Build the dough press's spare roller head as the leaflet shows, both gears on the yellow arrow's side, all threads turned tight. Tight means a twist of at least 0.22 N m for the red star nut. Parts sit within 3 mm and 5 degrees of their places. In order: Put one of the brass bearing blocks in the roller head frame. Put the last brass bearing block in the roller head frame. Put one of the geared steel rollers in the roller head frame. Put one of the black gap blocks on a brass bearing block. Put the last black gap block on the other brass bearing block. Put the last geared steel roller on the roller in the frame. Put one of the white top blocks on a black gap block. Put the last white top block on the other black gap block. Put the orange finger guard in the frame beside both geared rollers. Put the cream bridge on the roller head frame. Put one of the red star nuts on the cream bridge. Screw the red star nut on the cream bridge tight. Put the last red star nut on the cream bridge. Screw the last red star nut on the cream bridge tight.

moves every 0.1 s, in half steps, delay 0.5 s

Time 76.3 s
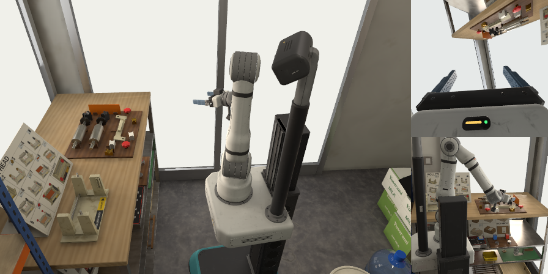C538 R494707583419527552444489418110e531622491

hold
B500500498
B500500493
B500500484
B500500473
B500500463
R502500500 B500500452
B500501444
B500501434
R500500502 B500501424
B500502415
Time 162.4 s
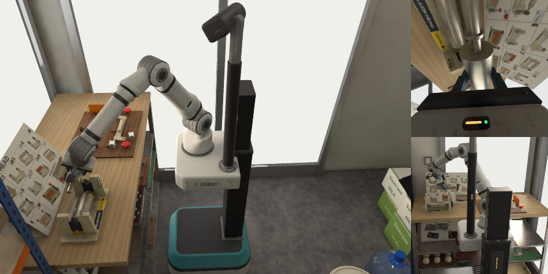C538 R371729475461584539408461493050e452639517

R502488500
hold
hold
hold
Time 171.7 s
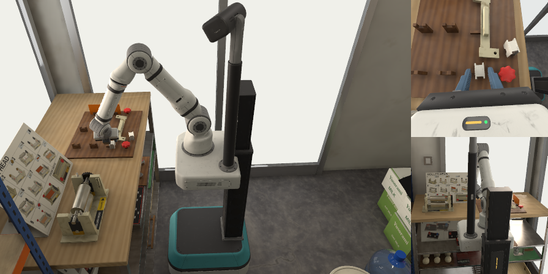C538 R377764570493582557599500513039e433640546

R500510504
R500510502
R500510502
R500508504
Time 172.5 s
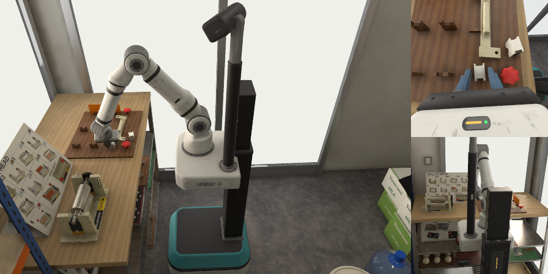C538 R377768572493582557599500513039e430642547

hold
R500500500500500500461
hold
hold
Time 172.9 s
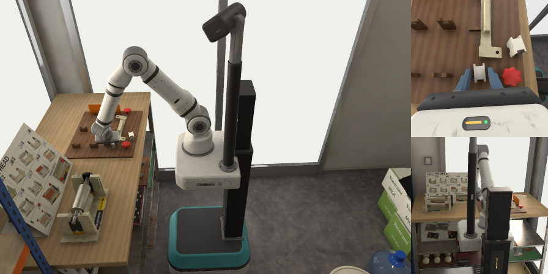C538 R376770572493582557599500513039e429643547

hold
hold
hold
hold
hold
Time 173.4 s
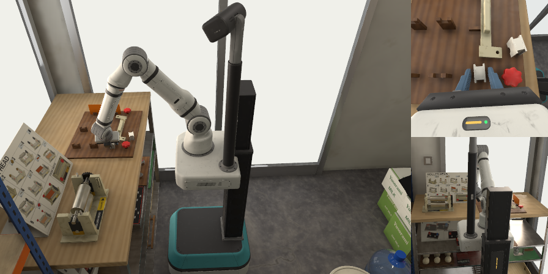C538 R376771572493582557599500513036e428644547

R500470498
R500440494500498502500
R498424472500488506500
R496426444499476510500
R492430409499462514500
R492434385499452518500
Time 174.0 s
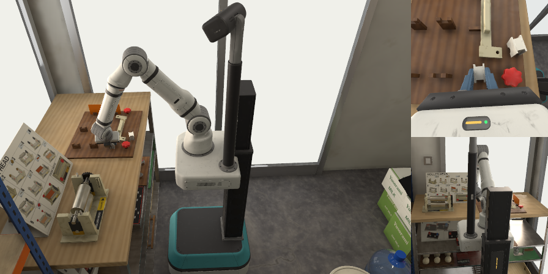C538 R376771572493582557599500513024e428644547

R493438371499446520500
R491442367499446520500
R492448365499446518500
R492452363499448516500
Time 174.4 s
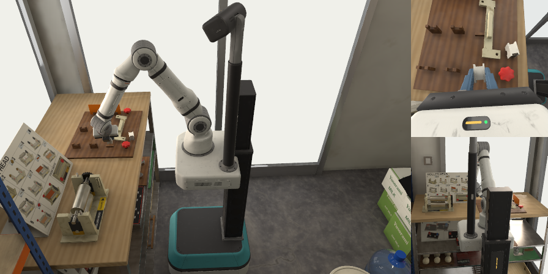C538 R376757566485582556598504521024e440636546

R494456359499450512500
R496458357502452506500
R498464358504454500500
R500470358506456494500
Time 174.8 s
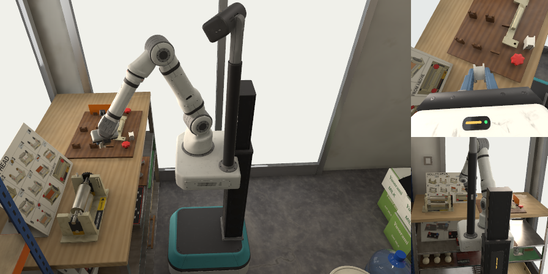C538 R374744541455578544582516555024e456629541

R500478356509458491500
R500482356509460487500
R502488356511462485500
R502492356513462485500
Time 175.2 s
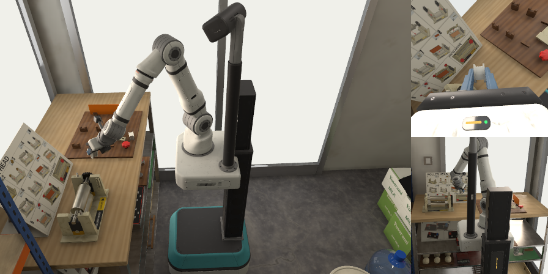C538 R373734512436573525556522580024e464627537

R504498354513464489500
R504504358511466491500
R503512374509470493500
R501522398504474494500
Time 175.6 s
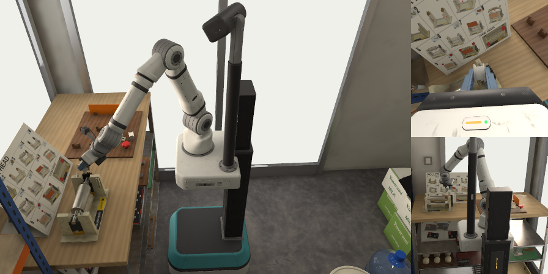C538 R374729482435576510530513594024e463629530

R500536438502484496500
R500544476
R498530498
R498510502
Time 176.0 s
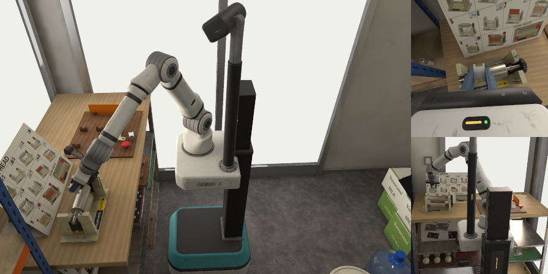C538 R375728452441581502506502600024e459636516

hold
hold
hold
hold
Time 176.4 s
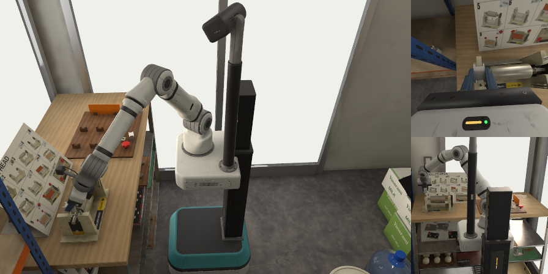C538 R375734437443582497494499600024e455643507

R500500500
hold
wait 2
R500502500
R500506500
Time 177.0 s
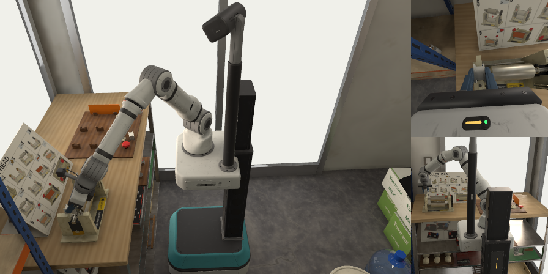C538 R375736437443582497494500600024e455643506

R500510500
R500510500
R498510500
R498510500
R500510500
R502510500
R500510500
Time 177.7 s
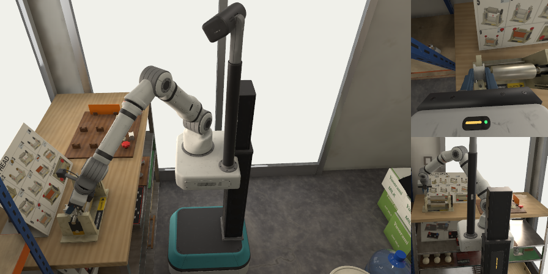C538 R375737437443582497494500600024e454644506

R500510500
R500510500
R500510500
R500508500
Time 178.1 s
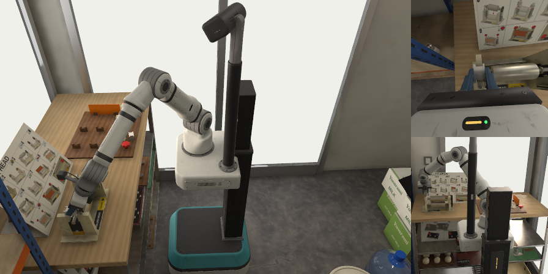C538 R374739437443582497494500600024e454645505

hold
hold
hold
hold
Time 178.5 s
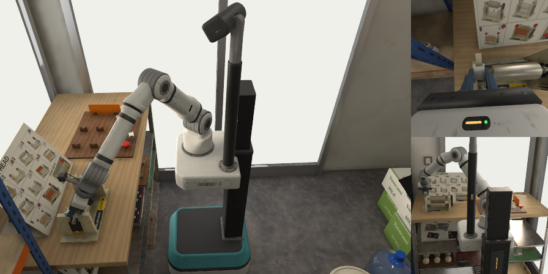C538 R374741437443582497494500600024e453645504

R500512500
R500524500
R500528500
R500522500
